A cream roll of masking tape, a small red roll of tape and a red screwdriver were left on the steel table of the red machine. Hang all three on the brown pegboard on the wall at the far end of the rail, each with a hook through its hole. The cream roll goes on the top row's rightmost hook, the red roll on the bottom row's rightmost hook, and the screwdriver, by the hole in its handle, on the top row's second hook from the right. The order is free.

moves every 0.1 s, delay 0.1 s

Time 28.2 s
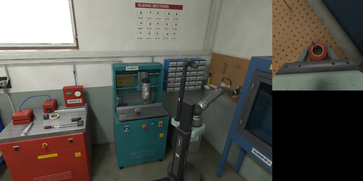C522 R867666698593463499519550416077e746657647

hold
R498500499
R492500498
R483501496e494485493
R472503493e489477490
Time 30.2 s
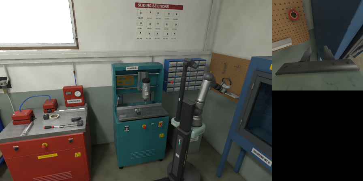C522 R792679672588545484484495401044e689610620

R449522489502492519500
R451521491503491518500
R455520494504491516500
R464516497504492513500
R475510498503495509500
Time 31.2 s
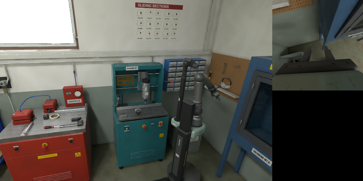C522 R758694664563578504507499400044e662608607

B497501502
B495502504
B492503506
B489504508
B487505510
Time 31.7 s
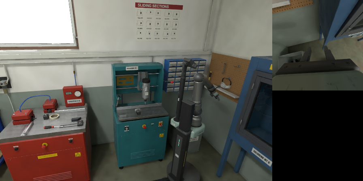C522 R755694665563578505509499400044e660608606

B485506512
B482507514
B479508516
B476510518
B473512520
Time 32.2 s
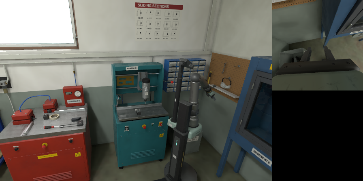C522 R743694667562578508513499401044e650608604

B471513522
B469515524
B467517526
B464518527
B462520528
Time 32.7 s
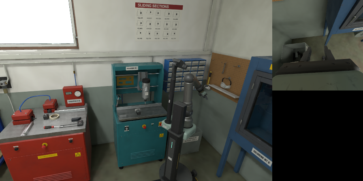C522 R715694671561578514523499403044e627608598

B460524530
R499500501 B458526532
B456528533
B455530534
B454533535
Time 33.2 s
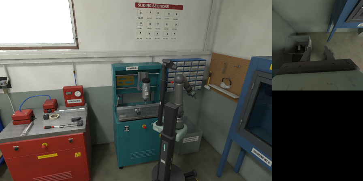C522 R683694673560578521534499406044e605608592

B453536537
B452538538
B451541538
B451545539
B451548540
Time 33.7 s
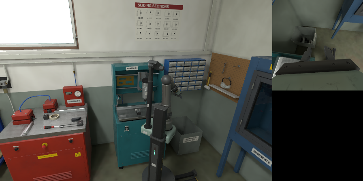C522 R637694675556578529547499412044e572608583

B451549541
B452552542
B454555542
B455556542
B456558542
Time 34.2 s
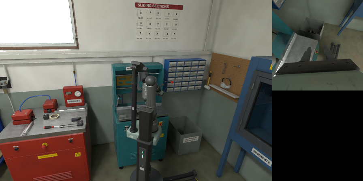C522 R583694674551578538560499420044e533608573

B457561543
B459562543
B462563543
B465564542
R500500501500500501500 B467565542
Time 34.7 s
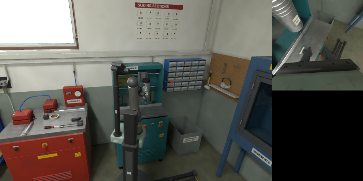C522 R525694670544578546573499432044e493608562

B469565542
B471565542
B474565541
B478564540
B480563539
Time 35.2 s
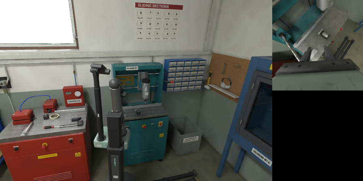C522 R462694662534578552584500446044e446608550

B482561539
B484560538
B487559537
B490556536
B491554534
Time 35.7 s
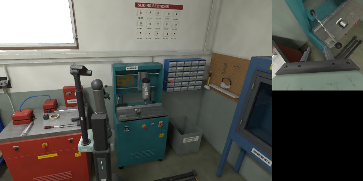C522 R416694654527578557590500457044e419608542

B493552533
B495549532
B496546531
B497544529
B499541527
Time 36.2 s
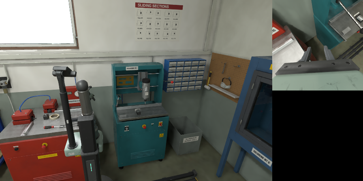C522 R374694646519578560595500469044e391608535

B500538525
B500535524
B501532523
B502529521
B502526518
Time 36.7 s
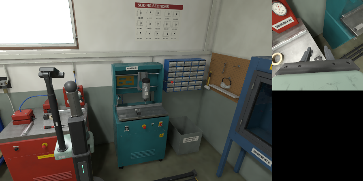C522 R343694638513578561598500479044e371608529

B501523516
B501520515
B502517513
B502514510
B502512508
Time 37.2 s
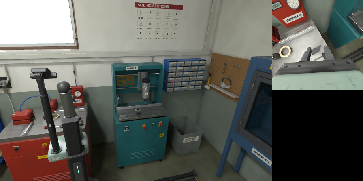C522 R324694632509578562599500485044e359608526

B501509507
B501506505
B501503503
hold
hold
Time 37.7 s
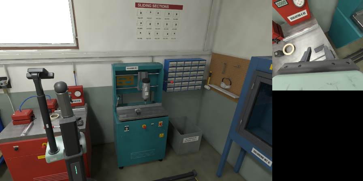C522 R317694631508578562599500487044e354608525

hold
hold
hold
R494505502500499500500
R487511505500498500500
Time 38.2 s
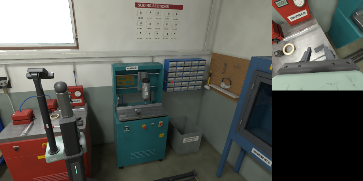C522 R317694631508578562599500487044e355608525

R478519509500496500500
R469527511500495500500
R463532514499494500500
R461534515499493500500
R460535514500493500500
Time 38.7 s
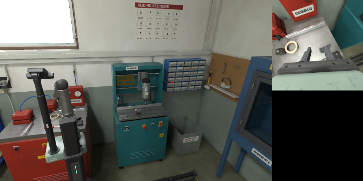C522 R303706636503578562600499495044e349608542

R459536514500493501500
R459535514500493501500
R460535515500493500500
R460534515500493500500
R461534515499493500500
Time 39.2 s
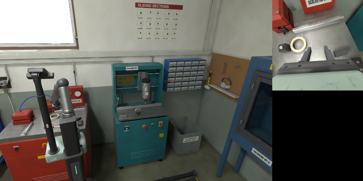C522 R281726643495579561600500508044e336616570

R463535515499494500500
R466535515500494501500
R474533514
R484530513500497500500
R492522511
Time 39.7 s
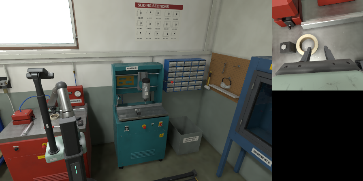C522 R260747652488580559598500519044e320634591

R498514507
R500506503
hold
hold
hold
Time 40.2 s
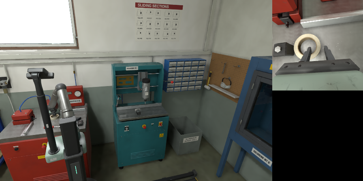C522 R259753655488580559598500521044e318637593

hold
R499504505
R498509509
R498515512501501500500
R498518513
R497517510
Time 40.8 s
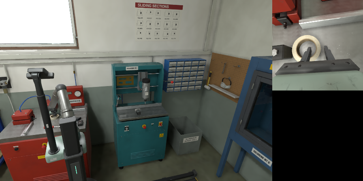C522 R258756658488579560598500520044e317640596

R498512506
hold
hold
R500500500
hold
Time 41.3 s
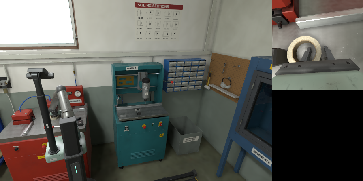C522 R258762661488579560598500520044e315645599

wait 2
R500500500500500500460
R500500500500500500460
R500500500500500500460
R500500500500500500490
R500496499500500500490
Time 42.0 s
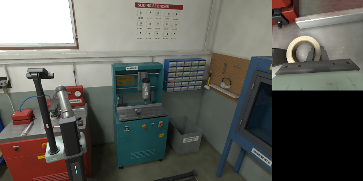C522 R258762661488579560598500520020e315645599

R501491498500500500490
R502482496
R504473494e513482490
R509466491500501500500
R518463488500503500500
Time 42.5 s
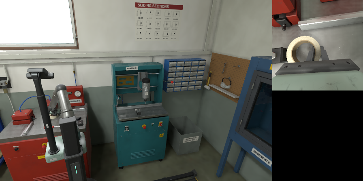C522 R259754659488579560598500520020e318639596

R526462484500504500500
R533463483500505500500
R537464482500506500500
R538465482500507500500
R539466482500507500500
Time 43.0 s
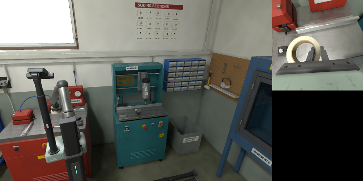C522 R274733651493579561599500512020e331622580

R539466482500506500500
R539465482500506500500
R539465482501507500500
R539465482501507500500
R539464481500506500500
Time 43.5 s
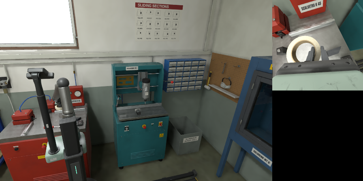C522 R296714641500578562600500500020e345610555

R537466482500506500500
R534469484500506500500
R527475488500505500500
R519483492500503500500
R510491496
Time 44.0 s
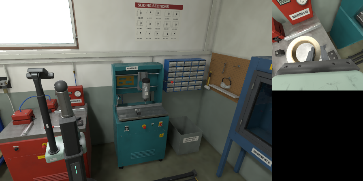C522 R316696631506578563599501489020e354608526

R504496499500501500500
hold
R500500500
hold
B500499499
B499497498
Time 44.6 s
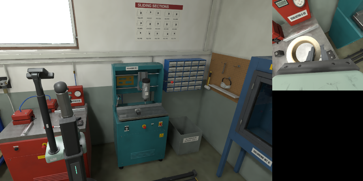C522 R317694631507578562599501488020e354608524

B499495496
B499492494
B498489492
B498486490
B498483488
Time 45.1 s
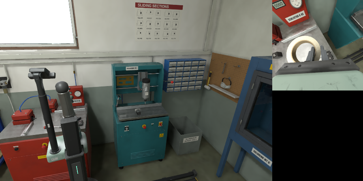C522 R324694633509578562599501486020e359608526

B498480486
B497477485
B497475483
B498472480
B498469478
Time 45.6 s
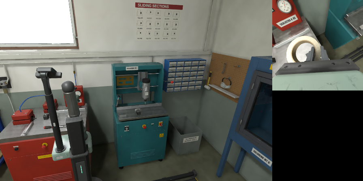C522 R343694638512578562598501480020e372608529

B498466477
B498463476
B499459474
B500456472
B500454471
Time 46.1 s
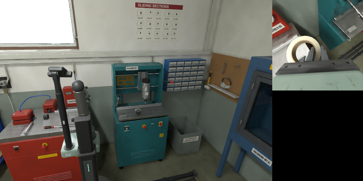C522 R370694645518578560596501471020e388608534

B502452469
B504449468
B504446467
B506443466
B508441464
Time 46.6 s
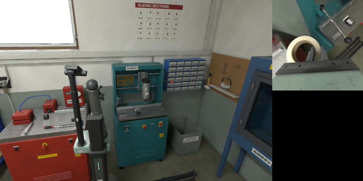C522 R410694654525578558592501460020e415608541

B510440463
B513438462
B514436462
B516434461
B520433460
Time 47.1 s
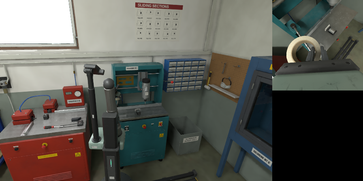C522 R461694663533578553585501447020e449608550

B522433460
B524432459
B527433459
B529433459
B531433458
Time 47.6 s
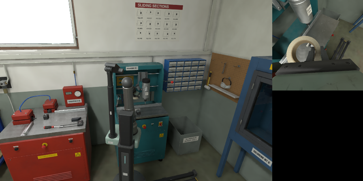C522 R517694670541578548576501434020e488608561

B534434458
B536435458
B538437459
B540439459
B541440459
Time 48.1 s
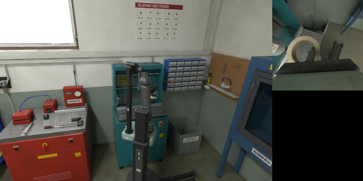C522 R575694674548578540564501423020e529608572

B542443459
B544445460
B544447460
B545450461
B545454462
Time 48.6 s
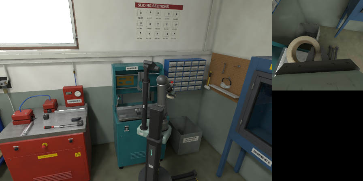C522 R630694676554578532551501414020e568608582

B545456463
B544459464
B544461465
B543465466
B542468467
